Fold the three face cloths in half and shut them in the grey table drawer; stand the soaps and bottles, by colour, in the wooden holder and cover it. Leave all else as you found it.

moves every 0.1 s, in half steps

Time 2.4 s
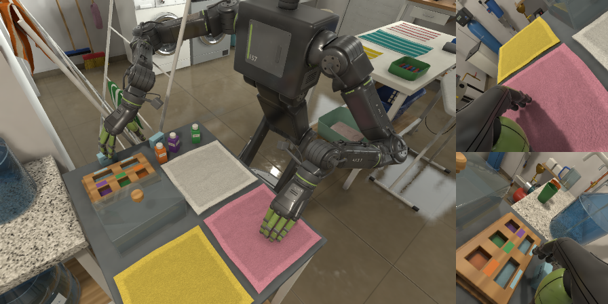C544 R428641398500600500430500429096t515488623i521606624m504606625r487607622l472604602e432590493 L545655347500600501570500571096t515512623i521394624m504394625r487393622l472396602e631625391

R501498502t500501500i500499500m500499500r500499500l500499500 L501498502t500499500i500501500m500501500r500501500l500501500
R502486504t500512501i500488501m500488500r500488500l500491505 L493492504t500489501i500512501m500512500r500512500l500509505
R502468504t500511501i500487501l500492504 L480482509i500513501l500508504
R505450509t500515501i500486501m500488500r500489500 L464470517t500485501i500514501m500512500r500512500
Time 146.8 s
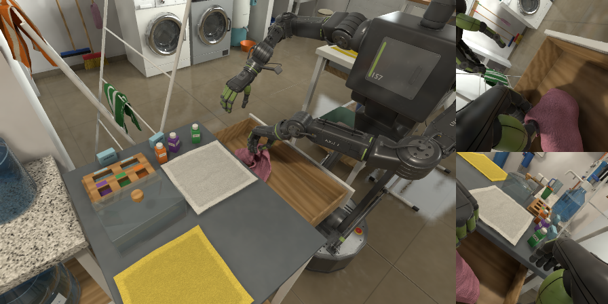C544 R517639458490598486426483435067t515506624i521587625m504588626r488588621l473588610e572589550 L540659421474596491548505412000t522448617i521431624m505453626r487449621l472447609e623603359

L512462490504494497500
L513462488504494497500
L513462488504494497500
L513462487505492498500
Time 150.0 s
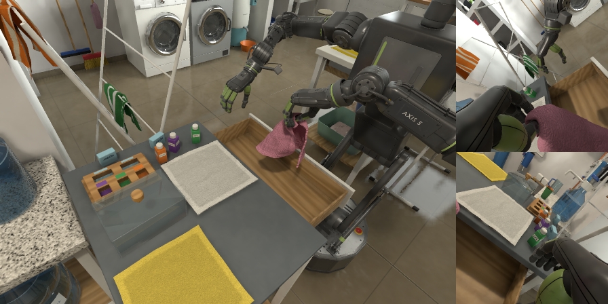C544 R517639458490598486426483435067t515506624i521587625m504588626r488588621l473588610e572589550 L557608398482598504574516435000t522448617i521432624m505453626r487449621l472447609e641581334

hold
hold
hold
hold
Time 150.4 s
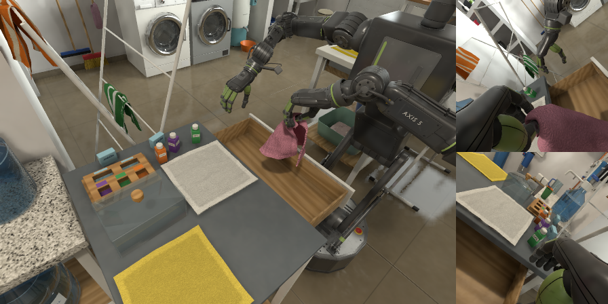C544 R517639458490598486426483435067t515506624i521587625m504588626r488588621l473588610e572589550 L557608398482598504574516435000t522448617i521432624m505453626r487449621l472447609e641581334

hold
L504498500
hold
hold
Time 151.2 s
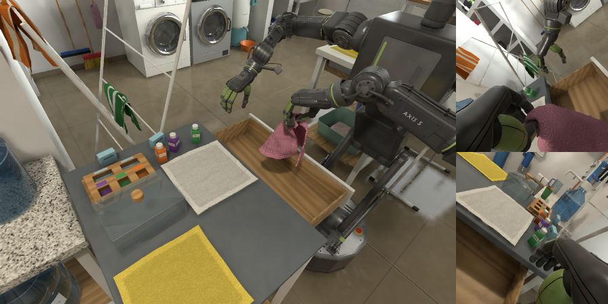C544 R517639458490598486426483435067t515506624i521587625m504588626r488588621l473588610e572589550 L557608398482598504574516435000t522448617i521432624m505453626r487449621l472447609e641581334

hold
hold
hold
hold
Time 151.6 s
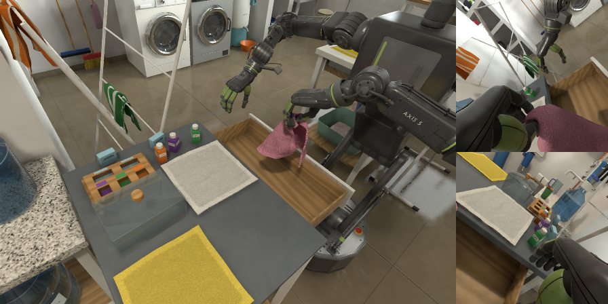C544 R517639458490598486426483435067t515506624i521587625m504588626r488588621l473588610e572589550 L557608398482598504574516435000t522448617i521432624m505453626r487449621l472447609e641581334

hold
hold
hold
hold
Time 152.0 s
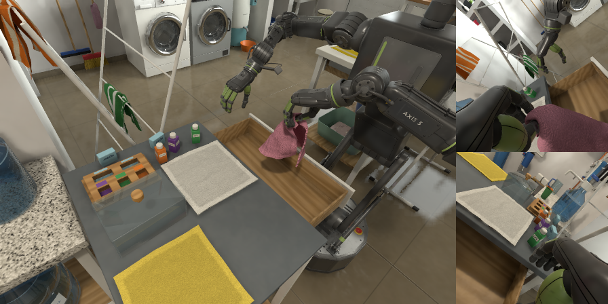C544 R517639458490598486426483435067t515506624i521587625m504588626r488588621l473588610e572589550 L557608398482598504574516435000t522448617i521432624m505453626r487449621l472447609e641581334

hold
hold
hold
hold
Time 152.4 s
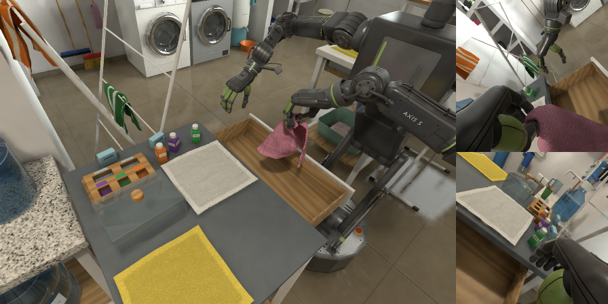C544 R517639458490598486426483435067t515506624i521587625m504588626r488588621l473588610e572589550 L557608398482598504574516435000t522448617i521432624m505453626r487449621l472447609e641581334

hold
hold
hold
hold
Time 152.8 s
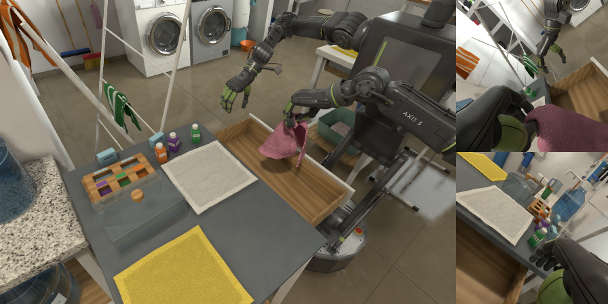C544 R517639458490598486426483435067t515506624i521587625m504588626r488588621l473588610e572589550 L557608398482598504574516435000t522448617i521432624m505453626r487449621l472447609e641581334

hold
hold
hold
hold
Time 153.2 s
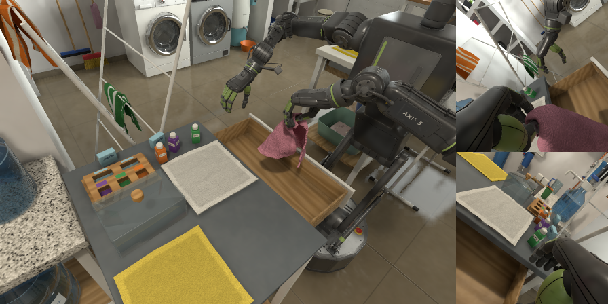C544 R517639458490598486426483435067t515506624i521587625m504588626r488588621l473588610e572589550 L557608398482598504574516435000t522448617i521432625m505453626r487449621l472447609e641581334

hold
hold
hold
hold
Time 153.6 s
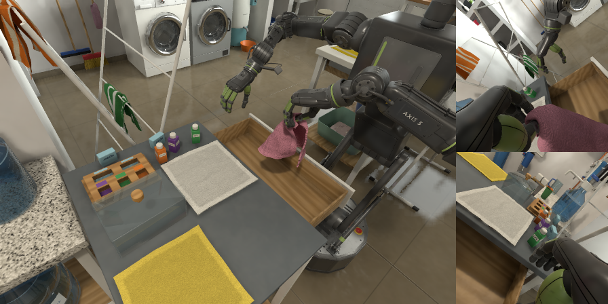C544 R517639458490598486426483435067t515506624i521587625m504588626r488588621l473588610e572589550 L557608398482598504574516435000t522448617i521432624m505453626r487449621l472447609e641581334

hold
hold
hold
hold
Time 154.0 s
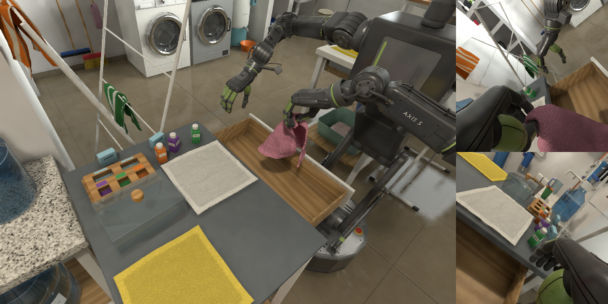C544 R517639458490598486426483435067t515506624i521587625m504588626r488588621l473588610e572589550 L557608398482598504574516435000t522448617i521432625m505453626r487449621l472447609e641581334

hold
hold
hold
hold
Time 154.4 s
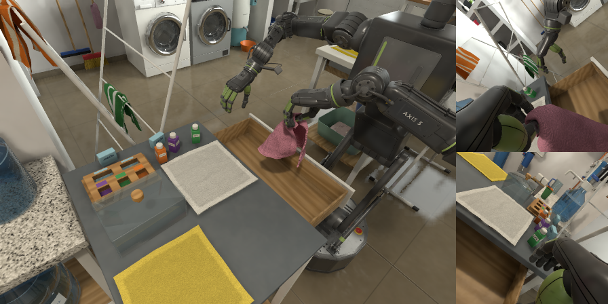C544 R517639458490598486426483435067t515506624i521587625m504588626r488588621l473588610e572589550 L557608398482598504574516435000t522448617i521432625m505453626r487449621l472447609e641581334

hold
hold
hold
hold
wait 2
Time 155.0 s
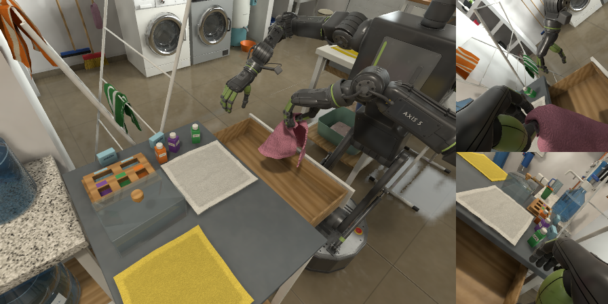C544 R517639458490598486426483435067t515506624i521587625m504588626r488588621l473588610e572589550 L557608398482598504574516435000t522448617i521432625m505453626r487449621l472447609e641581334

hold
hold
hold
hold
hold
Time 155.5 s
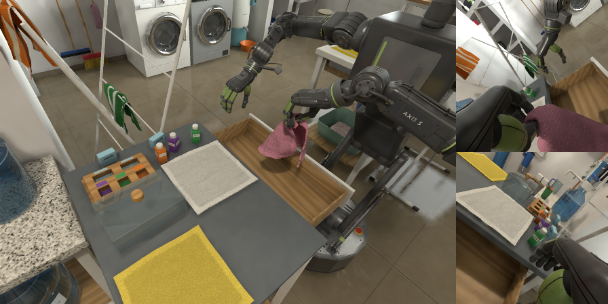C544 R517639458490598486426483435067t515506624i521587625m504588626r488588621l473588610e572589550 L557608398482598504574516435000t522448617i521432625m505453626r487449621l472447609e641581334

hold
R503498499499498502500r500501500l500502499
R504498500498496504500t500498500i500502500m500502499r500502500l500503499 L505498498500506500500
R504498500496492504500 L510498498500512500500
R505496498493488505500l499504499 L512498499500518500500
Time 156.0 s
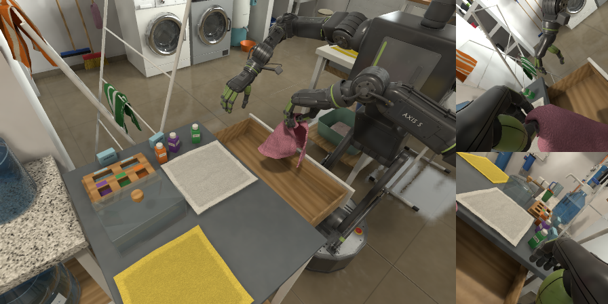C544 R518639458488598484429480433069t515505624i521589625m504589625r488589621l473589609e574590551 L558608398482598505571516432000t522448617i521432625m505453626r487449621l472447609e641582334

R507498499490486506500 L514496498498522499500
R507498499489484508500 L516496499497526496500
R507500499489482508500 L514498498499526497500
R507500499489484508500 L513498500499526497500
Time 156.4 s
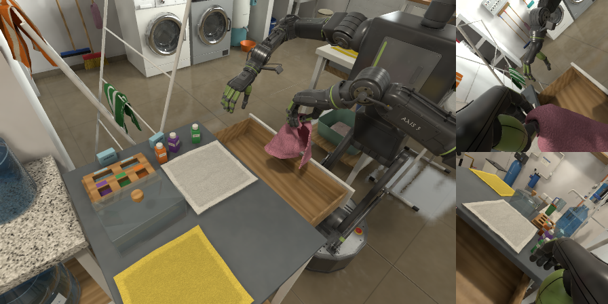C544 R518639457486596476437473427070t515504624i521589625m504590625r488589621l472591608e578592553 L560608398485599506560514421000t523448617i520432624m505453625r487449621l472447609e641583334

R508500497489484508500 L513496500499526497500
R509500496489482508500 L513496500499526497500
R508498497489484508500e504492504 L514498498498526499500i500515496
R508500497489484508500e509504504 L514498498496526498500
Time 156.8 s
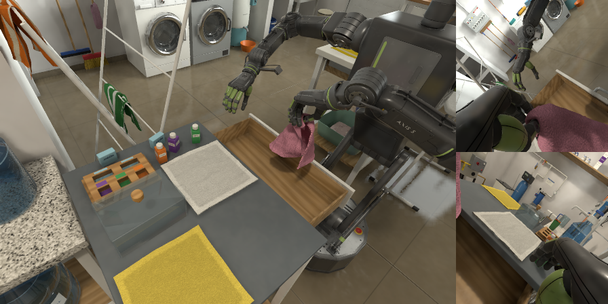C544 R519639456484593466448463423070t515504624i521589625m504590625r488589621l472592608e580590554 L562608398487599508543513411000t523448617i520432624m505454625r487449621l472447609e639584335

R508500497488484510500e513518502 L513498500497526496500l500501500
R508500497489484508500e521538499 L511496501499526497500t497485491
R511500496489484508500 L512496499499524497500
R512500495488482510500 L512496499498524499500
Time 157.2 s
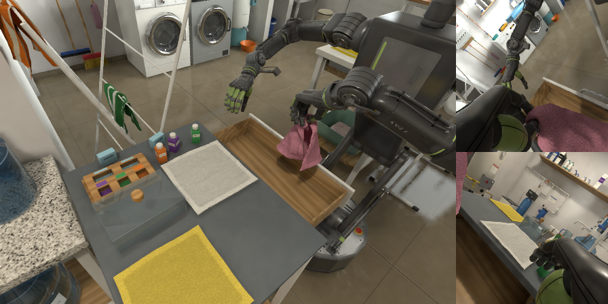C544 R520639456483588456461453421070t515504624i521589625m504590625r488589621l472592608e584597554 L565608398491599509523511403000t523448617i521433625m505455624r487449621l472448609e636583338

R512500495488482510500 L512498499498526499500
R510498494489482508500 L511496501499526497500
R509500496489482508500 L508496502497526496500
R509502496488482505500 L509498500494526499500
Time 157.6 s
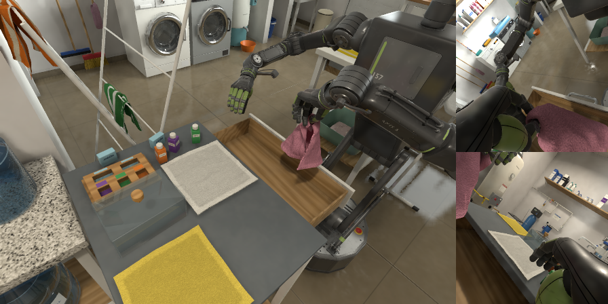C544 R522640454484583446475444421070t515504624i521589625m504590625r488589621l472592608e589611550 L566607398494599509504509401000t524448617i520433625m505456624r487449621l472448609e632583341

R509502496490484502500 L511498501493526501500e486484511
R510500494491484500500 L511496501495524502500
R510500494491482500500 L510496503495524502500
R510500494488482501500 L510496503493526501500
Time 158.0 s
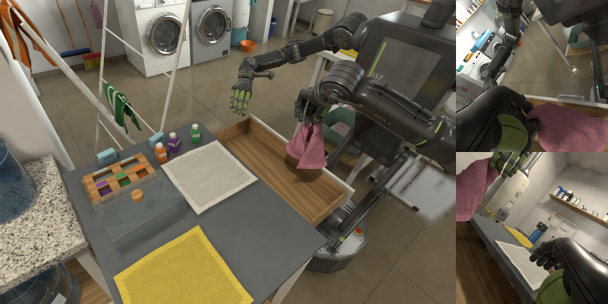C544 R524640453490579439485438423070t515504624i521589625m504590625r488589621l472592608e589618545 L568607398495600506487506401000t524448617i520433625m505457624r487449621l472448609e629580343

R510500494489484499500 L508496502493526501500r500501500
R513502493491484500500 L508496502493526501500
R513502493491484500500 L511498501493524501500
R513502493491482500500 L511496501493524501500
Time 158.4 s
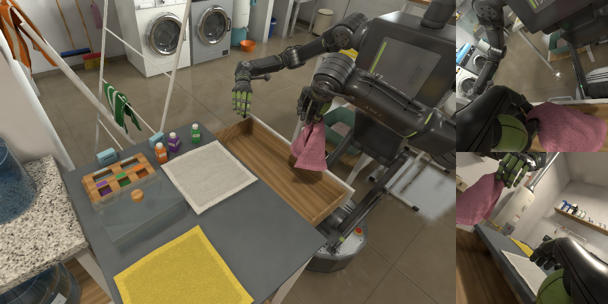C544 R526641451498574433494433426070t515504624i521589625m504590625r488589621l472592608e588622540 L569607398495600502468500405000t524448617i520433625m505458623r487450621l472448609e626578346

R513502491491482500500e484510483 L508496502492524503500e487476513
R512502490489484499500e485508481 L508496502492526503500e488468510
R513502493489484499500 L510496503495526502500e490472511
R513502491491484500500 L508496502495526502500e489476513
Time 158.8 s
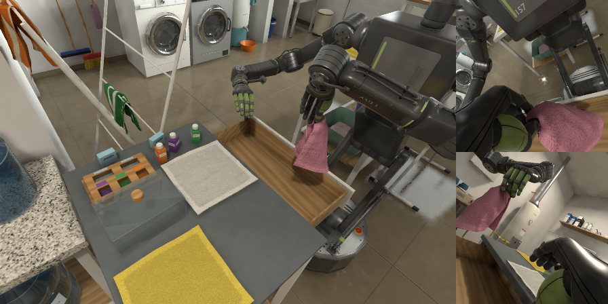C544 R528642449507568427503427432070t515504624i521589625m504590625r488589621l472592608e585625536 L570607398493600498450495413000t524448617i520433625m505458623r487450621l472448609e623573349

R514504489491484500500 L508498502493524501500e488470514
R514504489491482500500 L508496502493524501500m500505497e491466513
R513504491491482500500 L508496502493526501500e493468514
R516502490491484500500 L507496504493526501500e488474519
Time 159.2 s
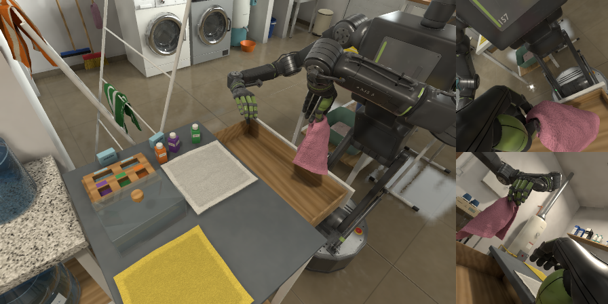C544 R532643447518562424513422439070t515504624i521589625m504590625r488589621l472592608e582627531 L572606399491599494433490426000t524447617i520433625m505460622r487450621l472448609e621566351

R516502490491484500500 L507496504495524502500i500515495e489476517
R513502491491486500500 L506496501495520502500e490478515
R510500494494490499500 L506496501496514500500
R506498496
